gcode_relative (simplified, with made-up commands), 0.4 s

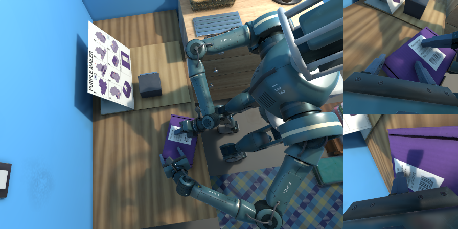R 483 69 872, 72 -6 -69, -69 6 -72, 0. L 530 165 872, 21 -75 -63, -97 -26 -2, 80. Base. Camera 497 329 1822, 0 -35 -94, -99 14 -5

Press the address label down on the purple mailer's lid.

T1 G91 G1 X-17.9 Y0.3 Z-0.1 A0.0 B0.0 C0.0 S0.1
